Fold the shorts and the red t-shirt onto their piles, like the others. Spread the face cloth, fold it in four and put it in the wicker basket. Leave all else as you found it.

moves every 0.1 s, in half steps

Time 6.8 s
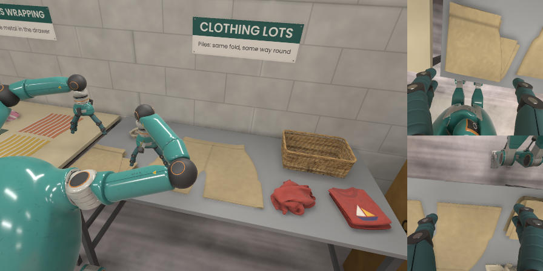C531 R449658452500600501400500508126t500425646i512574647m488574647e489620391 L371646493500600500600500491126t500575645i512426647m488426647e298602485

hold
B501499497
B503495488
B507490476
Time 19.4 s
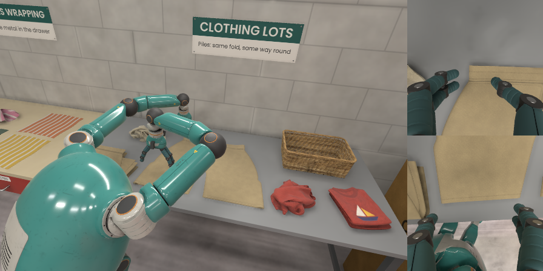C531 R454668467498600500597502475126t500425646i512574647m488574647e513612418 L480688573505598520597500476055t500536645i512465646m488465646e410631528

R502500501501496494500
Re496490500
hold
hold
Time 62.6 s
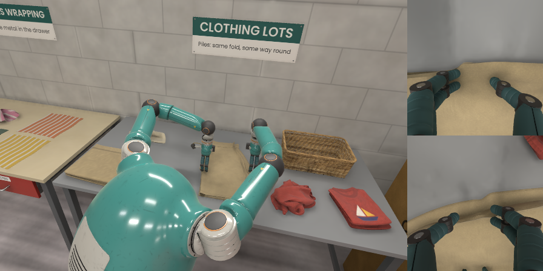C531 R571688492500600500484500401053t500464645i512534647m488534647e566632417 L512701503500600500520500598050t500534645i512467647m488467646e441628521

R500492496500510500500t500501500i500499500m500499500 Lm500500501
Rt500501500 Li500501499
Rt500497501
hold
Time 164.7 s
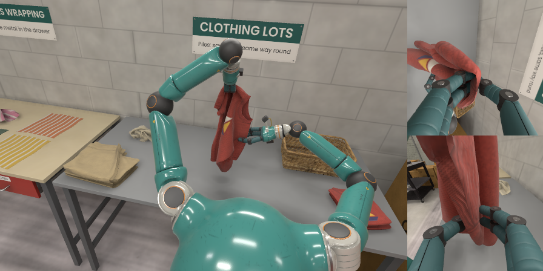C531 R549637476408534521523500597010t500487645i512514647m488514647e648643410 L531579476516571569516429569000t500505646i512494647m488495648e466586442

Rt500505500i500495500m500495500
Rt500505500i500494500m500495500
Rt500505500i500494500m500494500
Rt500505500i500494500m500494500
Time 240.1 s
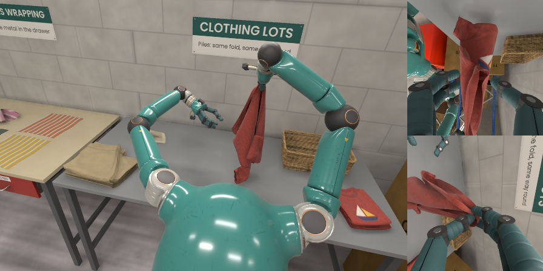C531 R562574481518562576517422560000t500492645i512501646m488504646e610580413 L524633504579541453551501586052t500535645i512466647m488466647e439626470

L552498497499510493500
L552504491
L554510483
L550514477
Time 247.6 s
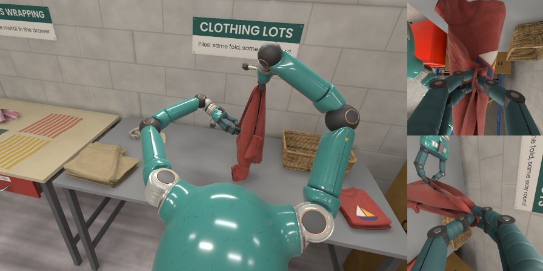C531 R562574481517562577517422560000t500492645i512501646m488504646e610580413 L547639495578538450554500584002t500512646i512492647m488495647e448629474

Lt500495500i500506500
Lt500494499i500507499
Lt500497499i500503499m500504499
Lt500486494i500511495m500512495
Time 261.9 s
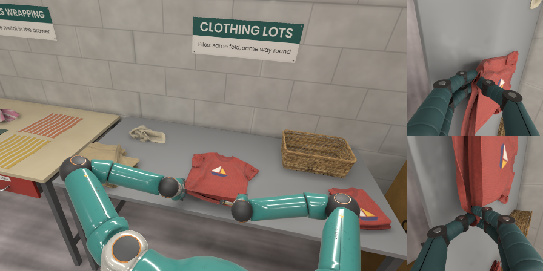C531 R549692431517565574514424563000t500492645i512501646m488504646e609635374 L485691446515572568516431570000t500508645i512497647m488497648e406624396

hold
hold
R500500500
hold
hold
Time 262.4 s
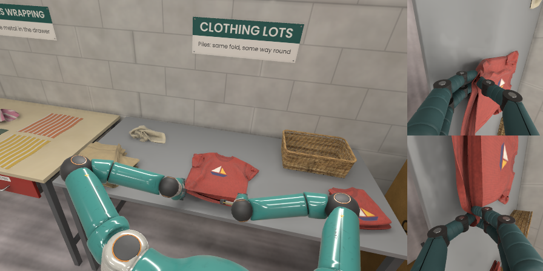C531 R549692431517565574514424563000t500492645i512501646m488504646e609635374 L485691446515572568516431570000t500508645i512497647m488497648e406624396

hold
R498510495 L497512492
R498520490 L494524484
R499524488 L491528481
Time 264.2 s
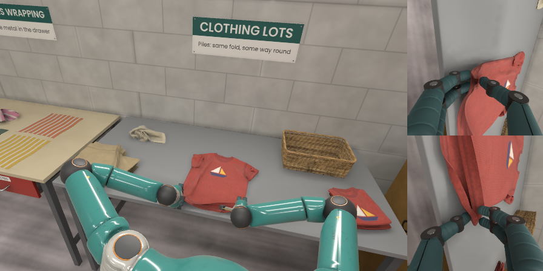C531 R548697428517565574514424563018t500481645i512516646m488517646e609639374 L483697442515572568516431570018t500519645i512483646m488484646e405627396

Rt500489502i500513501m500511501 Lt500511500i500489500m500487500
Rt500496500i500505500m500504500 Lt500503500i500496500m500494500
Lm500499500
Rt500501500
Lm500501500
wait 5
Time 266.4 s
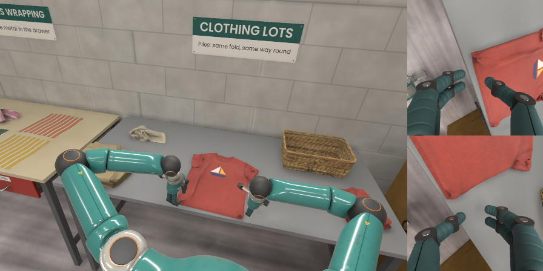C531 R560683421513588546559456568032t500475646i512524646m488524647e621630365 L484683430510595531555469577032t500525645i512476647m488476646e407616394

R521478503487524518500 L526478487480524515500
R523482504485524518500 L525482483480524515500
R523484504489528515500 L527484479486526511500
R522486506492530512500 L529486476490530507500
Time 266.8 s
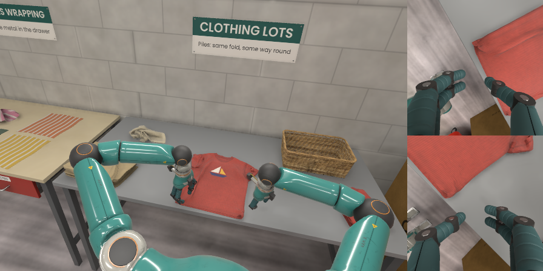C531 R565679421509593535576471558032t500475646i512524646m488524647e624629362 L490679426504599516572486568032t500525645i512476647m488476646e415613399

R524486509491532509500 L533486471494532504500
R525486512491532509500 L536486468494534504500
R525488513493532510500 L540488465494534504500e535488514
R528490515493532510500 L543490464494532504500e540484514
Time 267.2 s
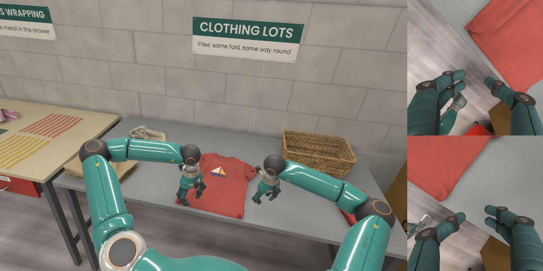C531 R570676423509596527590481539032t500475646i512524646m488524647e624628362 L497676419504599510587492549032t500525645i512476647m488476646e421611402

R527490517493532510500 L545490464494532504500
R527490519493532510500 L546490462494532504500
R525494518493532510500 L545492459494532504500
R526494516493532510500 L545494459494532504500
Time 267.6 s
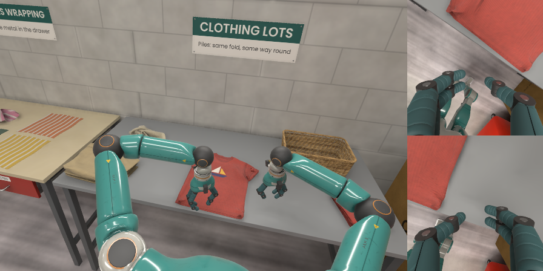C531 R576674427506598520598490516032t500475646i512524646m488524647e624628362 L507674410502600505596496526032t500525645i512476647m488476646e431609406

R527496517491530509500 L543496458494532504500
R527496517491530509500 L542496460494532504500
R525498513495532506500 L539498458495534502500e547494508
R524500511496532505500e497494501 L537500458497534501500e541492506
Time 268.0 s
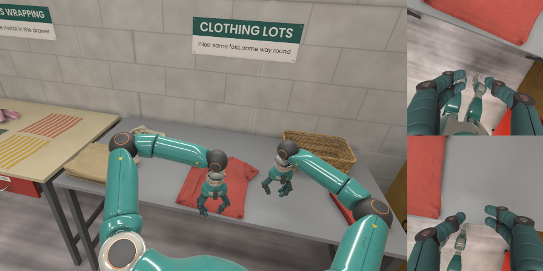C531 R582673430503599513600498493032t500475646i512524646m488524647e623629363 L517673401500600500600500501032t500525645i512476647m488476646e442608408

R524500511496530505500 L535500457500534500500e544494505
R525500513495530502500 L535500457500534500500e544496505
R525502512495530502500 L535500457500534500500e545496503
R524500511495530502500 L533500456500534500500
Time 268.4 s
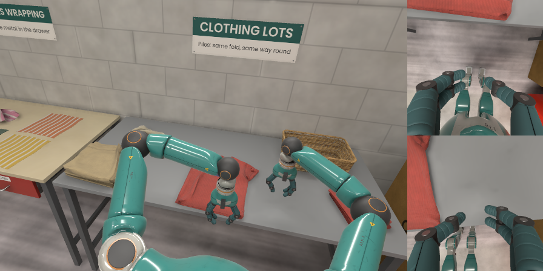C531 R587673433503600508595499470032t500475646i512524646m488524647e622628364 L524673391500600500597500475032t500525645i512476647m488476646e452607409

R524498511497530503500 L534500454500534500500
R524500511497530503500 L532500453498534499500
R526500510494530504500 L532500453498534499500
R524500511494530504500 L532500453500534500500
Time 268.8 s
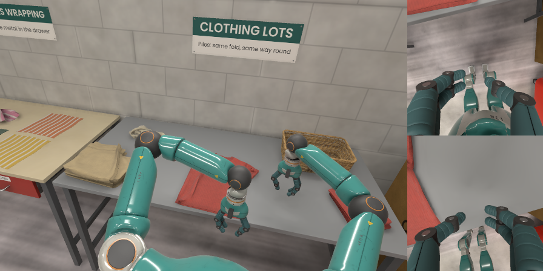C531 R593673435502600503586500449032t500475646i512524646m488524647e620628365 L531673381500600500587500451032t500525645i512476647m488476646e463607409

R520500509497526503500 L528500458500530500500
R519500506497522501500 L521500463500524500500
R515500505497518501500 L517500473498518499500
R509500504497512501500 L513500482498514499500
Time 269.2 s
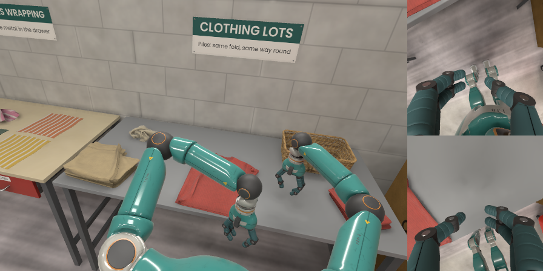C531 R597673436500600500576500435032t500475646i512524646m488524647e619628366 L537673373500600500576500435032t500525645i512476647m488476646e471607408

L505500489
hold
L500500500
hold
hold
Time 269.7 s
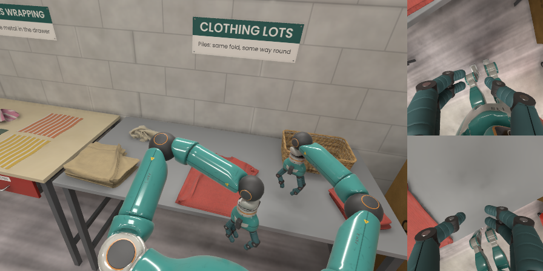C531 R597673437500600500574500433032t500475646i512524646m488524647e619628367 L537673371500600500574500433032t500525645i512476647m488476646e473607408

hold
B503500503
B512501513
B524503527
L499502506500500500500 B536505540
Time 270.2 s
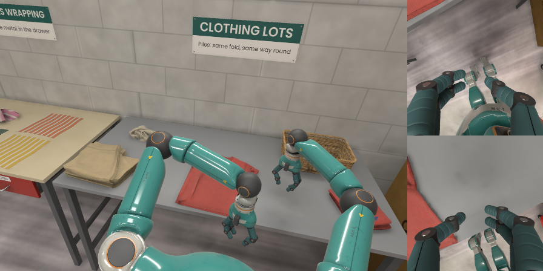C531 R592673444500600500577500436032t500475646i512524646m488524647e617628376 L535673377500600500577500436032t500525645i512476647m488476646e469607411

B547507551
B555509560
B559510566
B561510569
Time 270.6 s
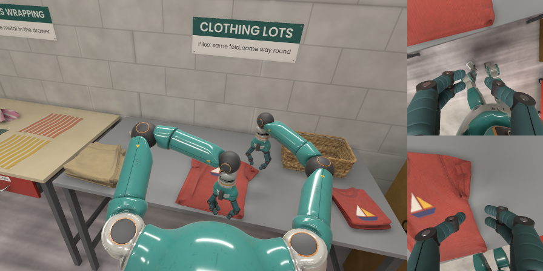C531 R567673481500600500587500451032t500475646i512524646m488524647e603628417 L523673404500600500587500450032t500525645i512476647m488476646e452607426

B561510569
L500500500 B558510565
B552509559
B544507550
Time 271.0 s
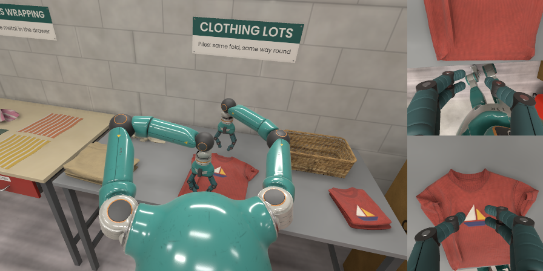C531 R531674516500600499595500469032t500475646i512524646m488524647e579628460 L503673432500600500595500468032t500525645i512476647m488476646e429607438

B534505538
B522503525
B510501512
hold
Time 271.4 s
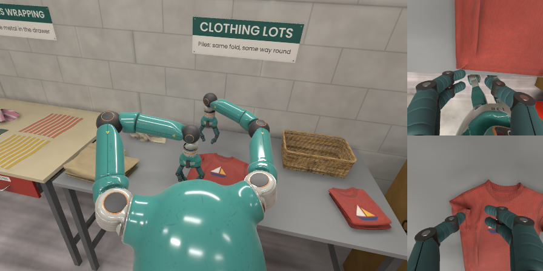C531 R514674528500600499597500477032t500475646i512524646m488524647e567628476 L493673442500600499597500477032t500525645i512476647m488476646e419607442

hold
L501500498
hold
hold
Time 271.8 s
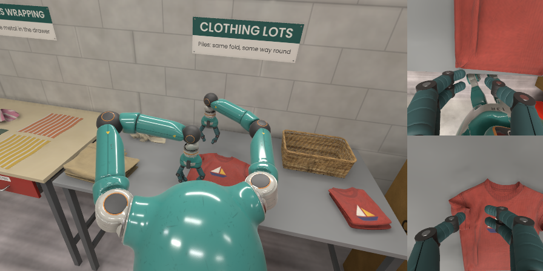C531 R514673527500600500597500477032t500475646i512524646m488524647e567628476 L494673441500600500597500476032t500525645i512476647m488476646e419607442

hold
hold
R502512501t500493500i500507500m500506500 L500512500t500507500i500493500m500493500
R502526501t500492500i500508500m500508500 L502524501t500509500i500492500m500492500
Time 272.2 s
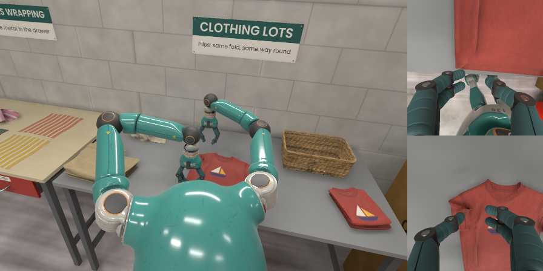C531 R515675527500600500597500477037t500472646i512527647m488526647e567629476 L493675441500600500597500476037t500528646i512473647m488474646e419607442

R503540503 L504538502m500492500
R505548504 L504548502t500504500
R503552503 L504554502
R503552503 L504554500
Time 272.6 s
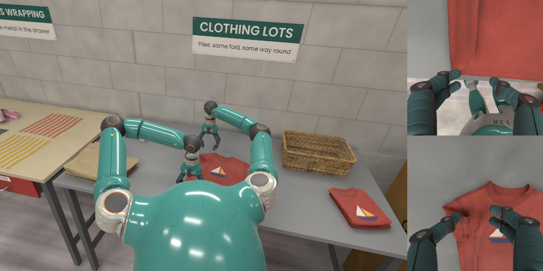C531 R515685528500600500597500477048t500467646i512532647m488532647e569633476 L494686441500600500597500477049t500533645i512468647m488468646e421613445

R503554503 L504554500
R504554502 L504552502e511522509
R504546502 L504546502
R503538503 L504538502
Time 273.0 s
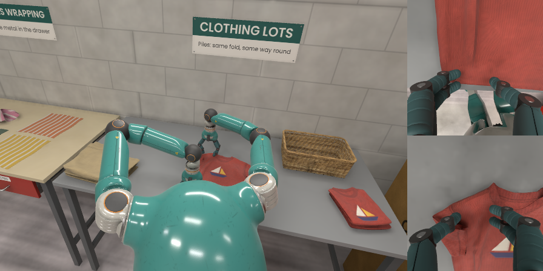C531 R516696529500600500597500477048t500467646i512532647m488532647e569639477 L495696441500600500597500477049t500533645i512468647m488467646e423618447

R503528503 L502528501
R502520501 L502520501
R502510501 L500510500
L500504500
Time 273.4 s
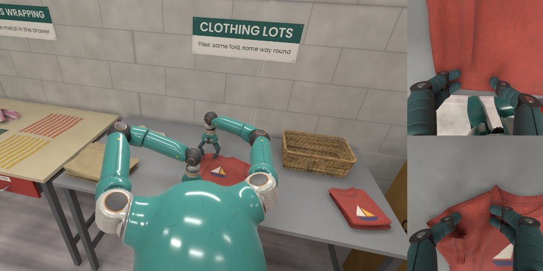C531 R516700529500600500597500477048t500467646i512532647m488532647e570641477 L496700442500600500597500477049t500533645i512468647m488467646e424621448

hold
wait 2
R500502500 L500500500
R500506500 L500502500
R500506500 L500506500
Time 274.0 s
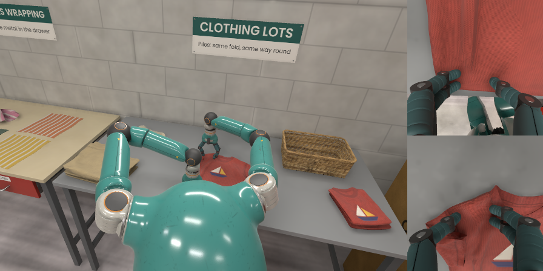C531 R516701529500600500597500477048t500467646i512532646m488532647e570642477 L496701442500600500597500477049t500533645i512468647m488467646e424622448

R500506500 L500506500
R500508500 L500504500
Rt500499500 L500504500
L500506500
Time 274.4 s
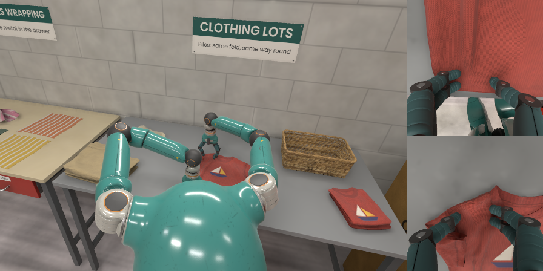C531 R516701529500600500597500477048t500467646i512532646m488532646e569642477 L496701442500600500597500477049t500533645i512468647m488467646e424622449

L500506500
Ri500501501
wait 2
Rt500505500i500495500m500495500 Lt500495500i500505500m500505500
R500506500
Rt500505500
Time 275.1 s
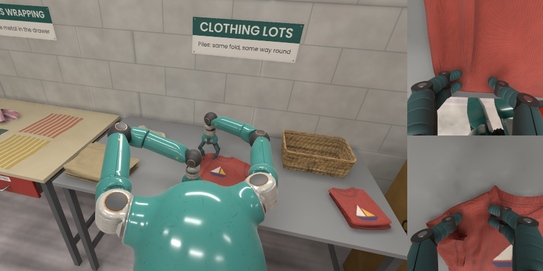C531 R516701529500600500597500477042t500470646i512529646m488529646e569642477 L496701442500600500597500477043t500530645i512470646m488470646e424622449

Rt500505500i500495500m500495500 Lt500495500i500505500m500504500
Rt500505500i500495500m500495500 Lt500495500i500505500m500504500
Rt500505500 Lt500495500m500504500
Rt500505500i500496500m500496500 Lt500495500i500505500m500504500
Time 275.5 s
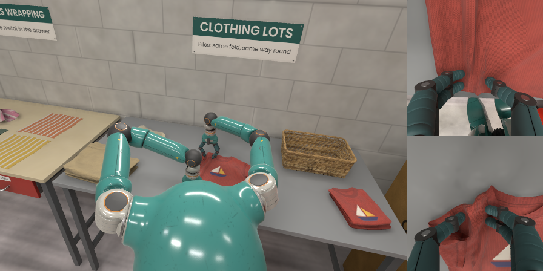C531 R516701529500600500597500477032t500475646i512525646m488525646e569642477 L496701441500600500597500477034t500526645i512475646m488474646e424622449

R500508500t500505500i500496500m500496500 Lt500495500i500504500m500504500
Rt500505500i500496500m500496500 Lt500495500i500504500m500504500
Rt500505500i500496500m500496500 L499504502t500495500i500504500m500504500
R500506500t500505500i500496500m500496500 Lt500495500i500504500m500504500
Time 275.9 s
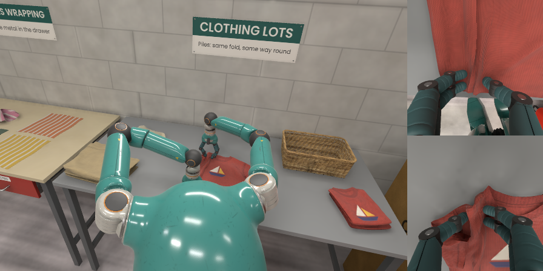C531 R516701529500600500597500477023t500481645i512521646m488521646e569642477 L496701442500600500597500477024t500520645i512479646m488479646e424623449

Rt500505500i500496501m500496501 Lt500495500i500504500
Rt500505500m500496501 Lt500495500i500504500m500504500
Rt500505500i500496500m500496500 Lt500496500i500504500
R500508500t500505500i500495500m500495500 L500506500t500496500i500504500m500504500
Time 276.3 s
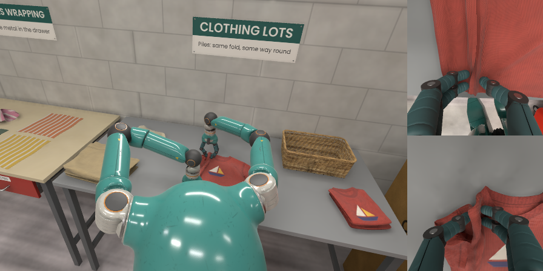C531 R516701529500600500597500477013t500487645i512517646m488517646e569642477 L496701442500600500597500477015t500515645i512483646m488482646e424623449

Rt500505500i500495500m500495500 Lt500496500i500504500
Rt500505500 Lt500496501i500504501m500503501
Rt500505500i500496500m500496500 L497504501t500496501i500504501m500503501
Rt500505500i500496500m500495500 Lt500496500i500504500m500503500
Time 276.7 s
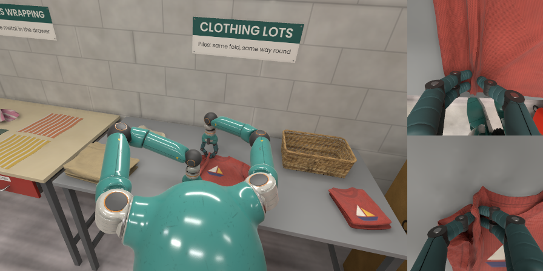C531 R516701529500600500597500477004t500492646i512512646m488512646e569642477 L496701442500600500597500477008t500511646i512487647m488485647e424622449

Rt500505500i500496500 Lt500494500i500505500m500505500
R502506501t500506500i500496500m500495500 Lt500494500i500506500m500505500
Rt500501499i500495500m500494500 Lt500494500
Ri500494500 Lt500500499i500507499m500505500
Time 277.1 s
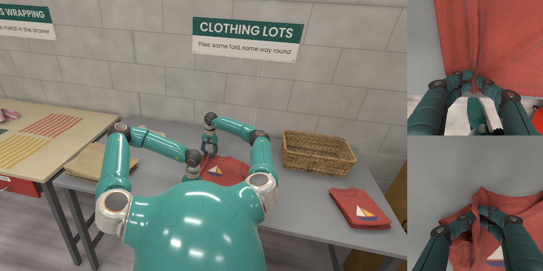C531 R516700529500600500597500477002t500492647i512511647m488511648e570642477 L496701442500600500597500477003t500509647i512489648m488488647e424622448

Ri500493499m500498499 Li500503499m500506500
Ri500493499 Lm500507499
Rt500507497i500495498m500494498 L500504500m500507499
Rt500517492i500488495m500486495 Lm500507499
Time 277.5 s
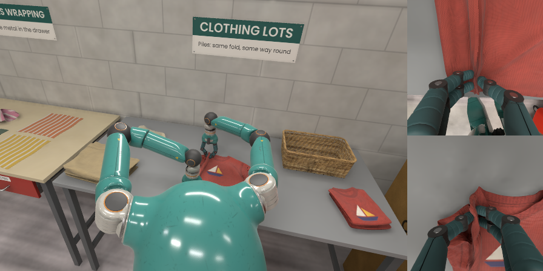C531 R516701529500600500597500477001t500490646i512508647m488509647e570642477 L496701442500600500597500477003t500512646i512490647m488492647e424622449

R500506500t500526485i500482490m500479490 Lm500507499
Rt500528483i500479489m500478489 Li500503499m500503499
Lt500487495i500510496m500509496
R500506500 L500506500t500478489i500517492m500516492
Lt500472483i500522488m500521488
R500508500 L500504500i500521489
hold
Lt500473484
L499504502
L499506502
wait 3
L499504502
hold
R500506500
hold
hold
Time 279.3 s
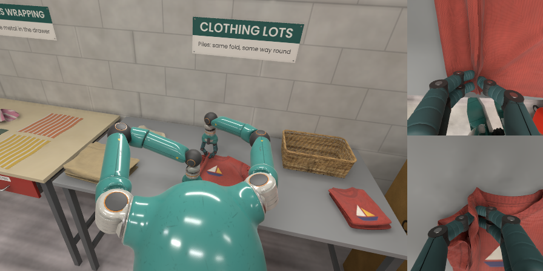C531 R516701529500600500597500477000t500491646i512508647m488508647e570642477 L496701442500600500597500477001t500511646i512492647m488493647e424623449

R500508500
hold
L500506500
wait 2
R504496502499500497500 L502492501501498498500
R508482502500500496500 L505478498499498497500
R513464501501500494500 L511462496498500495500
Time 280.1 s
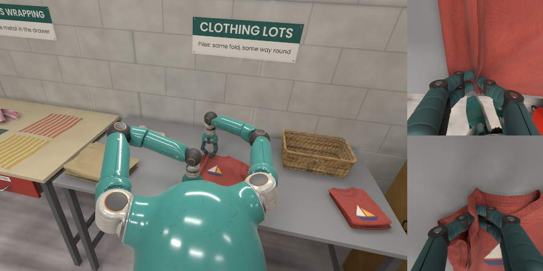C531 R517699529502600500597498477000t500491646i512508647m488508647e569641477 L496699441501600500597499478001t500511646i512492647m488493647e424622448

R520450500501498494500 L517450497497500492500
R522448499500500491500 L520446494498500490500
R523450497499500488500 L525448494499500488500
R528450495500500485500 L527450495498500486500
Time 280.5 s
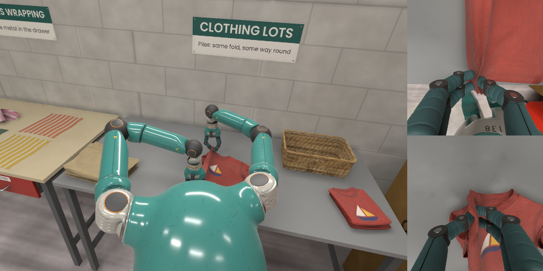C531 R522688529509600500597492477000t500491646i512508647m488508647e570635476 L501688440508600498597492477001t500511646i512492647m488493647e422617447

R531450494501500483500 L529452494494500484500
R535454492499502482500 L535454492495500482500e498486495
R537458491499502482500 L539458491497500483500
R539460491499500482500e508462493 L542460490497500483500
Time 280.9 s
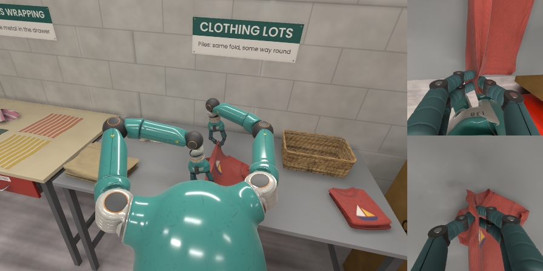C531 R530678527521598500595479476000t500491646i512508647m488508647e571629475 L509678438521598495595479478001t500511646i512492646m488494647e422614446

R540464490499500482500e508452488 L542464490495500482500e504496500
R543466489501502483500e508450486 L544468491496500480500e507504503
R545472488499502482500e511456485 L544472489495500482500e511510505
R542470490500500485500e508458486 L542472490496500485500e514504504
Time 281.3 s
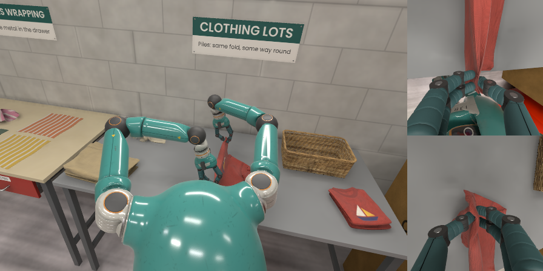C531 R540670525534594500591467476000t500492646i512508647m488508647e573618472 L518670436533594492591466479001t500511646i512492646m488494646e424614446

R536482492500500487500e508470488 L537482491497500488500
R529486494500502491500e506478492 L527488493498500490500
R520490496499502493500e503484493 L520492496500500491500
R510498498500500496500e502492496 L510496498
